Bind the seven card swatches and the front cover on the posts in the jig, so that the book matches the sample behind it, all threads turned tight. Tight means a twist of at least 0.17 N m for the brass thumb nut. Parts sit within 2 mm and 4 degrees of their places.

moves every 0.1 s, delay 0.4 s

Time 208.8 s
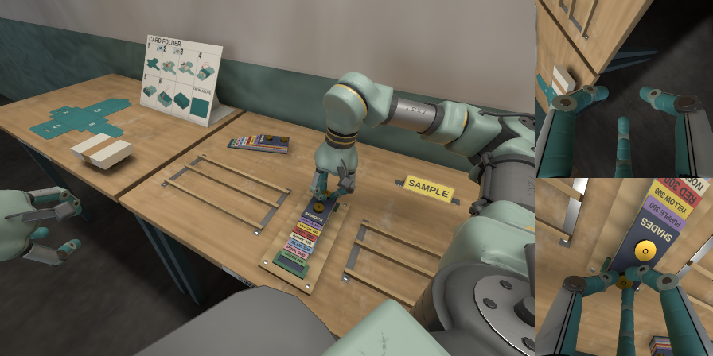C541 R537602350500600500415500553018t500483645i517501645m489514645e604555330 L412582308494584555565545439050t500533647i529484647m472483646e376507224

R498487496500482500500t500494501i505507501m492501501
R495486491500473500500t500493501i505508501m491500501
R491488484500462500500t500494501i504508501m492499501
R487492477500452500500i502505500
R485496474501449500500i501503500m498499500
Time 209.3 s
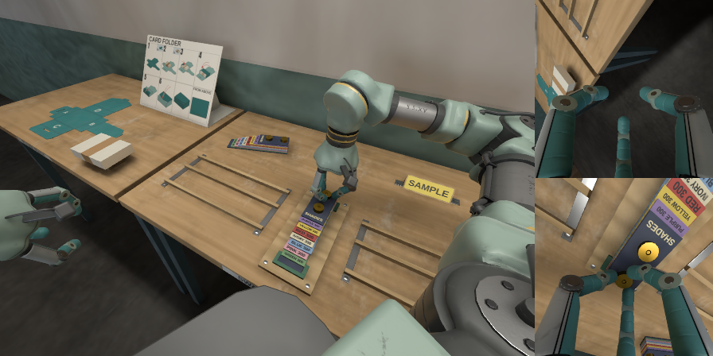C541 R538600350500600500409500541023t500481645i519503645m487515646e604554330 L412582308494584555565545439050t500533647i529484647m472483646e376507224

R485501474501451500500t500499500i500502500e489495507
R488505479500458500500m499500500
R492509486500468500500m499500500
R496510493500480500500t500502499i498499499m502498499
R499508497500489500500t500509497i490494496m511493495
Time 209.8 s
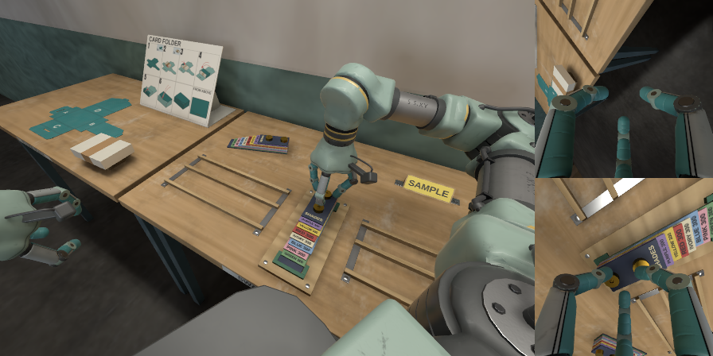C541 R533597343500600500401500486037t500474647i523512646m478514647e601552332 L412582308494584555565545439050t500533647i529484647m472483646e376507224

R500505498t500507500i494497500m506496500
R500503498t500509501i492496501m508495501
R500502499500501500500i496498502m503498502
R500501499500503500500t500501499i497498498m504498498
R500501499500505500500t500501497i496498496m505497495
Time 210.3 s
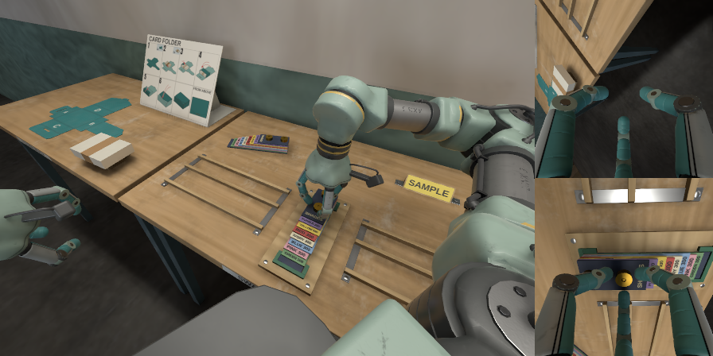C541 R531600339500600500412500452031t500476645i520512645m480512645e600552333 L412581308494584555565545439050t500533647i529484647m472483646e377507223

R500501499500506500500t500502497m506496495
R500500499500517500500t500504498i495498497m506496496
R500499499500534500500t500504498i494498497m507496496
R500499499500551500500t500505498i492497497m507495496
R500499499500560500500t500505497i491498496m508493495
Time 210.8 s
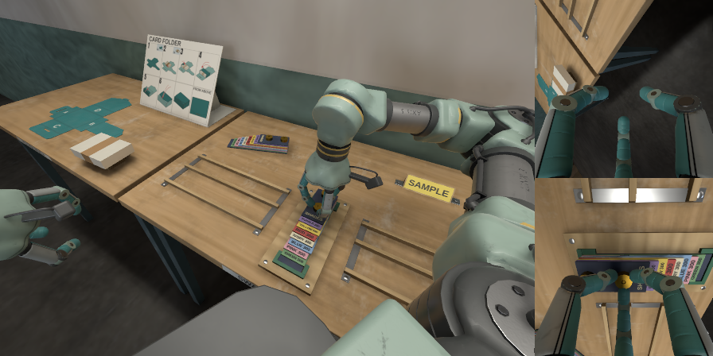C541 R531601339500600500412500453020t500481645i516508645m484509645e600553333 L412581308494584555565545439050t500533647i529484647m472483646e377507224

R500499499500553500500t500506497i489499495m507490495
R501498499500535500500t500507496i488498495m506488495
Rt500509496m505486495
R501498499500507500500t500510496i487499495m505483494
Rt500510495m506482493
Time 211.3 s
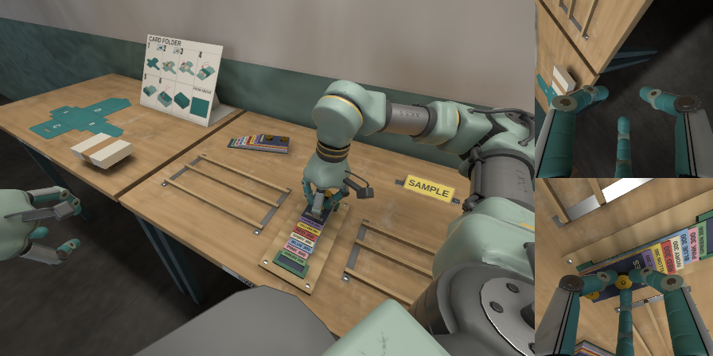C541 R531602339500600500400500506019t500481645i516507644m488512644e600554333 L412581308494584555565545439050t500533647i529484647m472483646e377507223

Rt500511495i486499494m507480492
Rt500512494i485499493m507479491
Rt500509496i489497495m509486493
R501499500500498500500t500503499i496500499m502495499
R501499500500496500500t500499500i501501500m499501500
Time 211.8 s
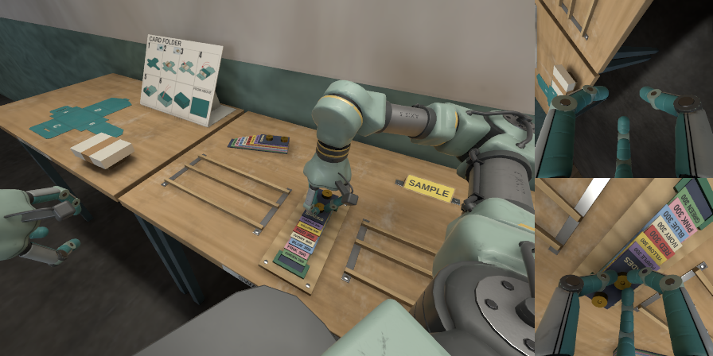C541 R531601339500600500404500528018t500482644i514505643m489513644e600555333 L412581308494584555565545439050t500533647i529484647m472483646e377507224

R501498499500494500500t500498500i502502500m498501500
R501496499500494500500t500497500i502502500m496501500
R501490500501496500500t500496500i503502500m496501500
R503482502502498500500t500496501i504504501m493500501
R508475509508499501500t500487501i512509502m486504502
R515471516513499502500t500487501i513510502m485504502
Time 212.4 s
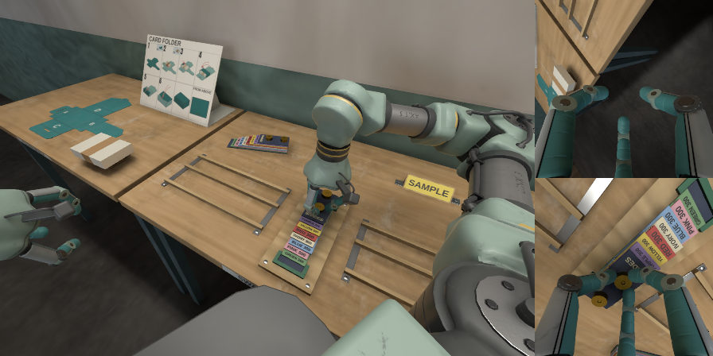C541 R531601339500600500403500524023t500479645i517506644m487516644e600555333 L412581308494584555565545439050t500533647i529484647m472483646e376507224

R522470523519499503500t500489501m488503502
R526471526521499504500i506505501m493501501
R528473528523500504500m496500500
R528474529523500504500t500499500
R528476530523500504500i501501500
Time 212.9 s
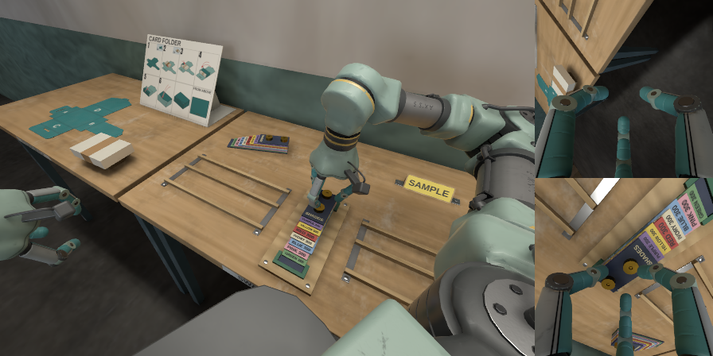C541 R535593344498599511402495521053t500465646i530516646m471519646e604551330 L412581308494584555565545439050t500533647i529484647m472483646e377507223

R528479530523500504500m499500500
R525486527520500503500
R520493521516500502500
R512497513
hold
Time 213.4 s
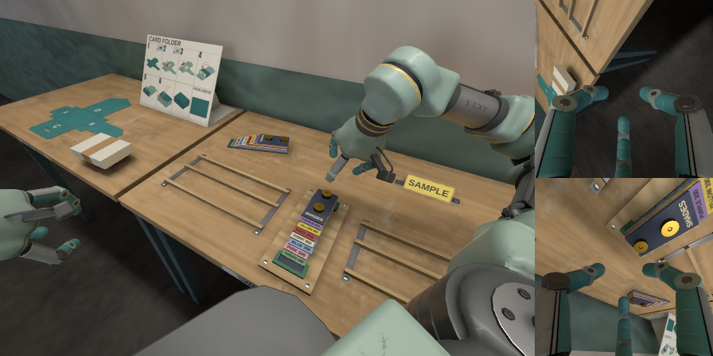C541 R546583357492591542403483518059t500462646i532519646m467519646e615551318 L412581308494584555565545439050t500533647i529484647m472483646e376507224

hold
R500498499501500500500
hold
hold
hold
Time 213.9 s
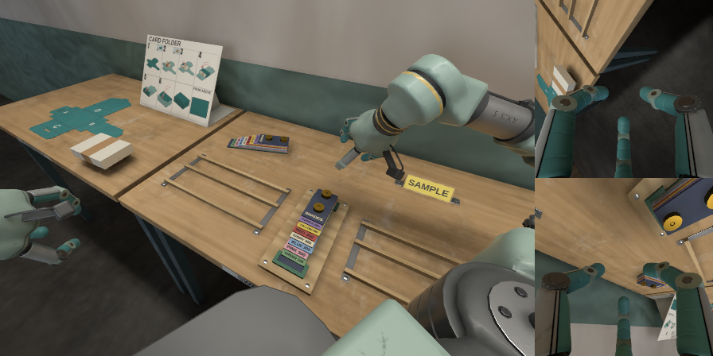C541 R551581364490584554403479515059t500462646i533519646m467519646e620551311 L412581308494584555565545439050t500533647i529484647m472483646e376507224

hold
hold
hold
hold
hold
hold
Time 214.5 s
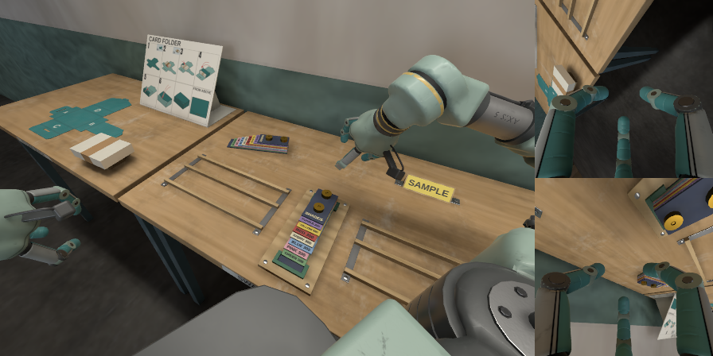C541 R551581364490584554403479515059t500462646i533519646m467519646e621551310 L412581308494584555565545439050t500533647i529484647m472483646e376507224

hold
hold
hold
hold
hold
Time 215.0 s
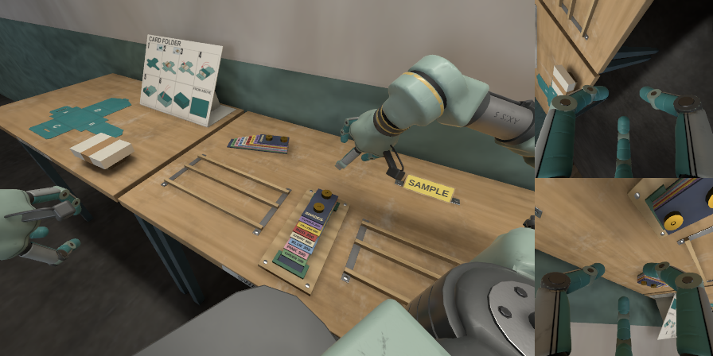C541 R551581364490584554403479515059t500462646i533519646m467519646e621551311 L412581308494584555565545439050t500533647i529484647m472483646e376507224

done
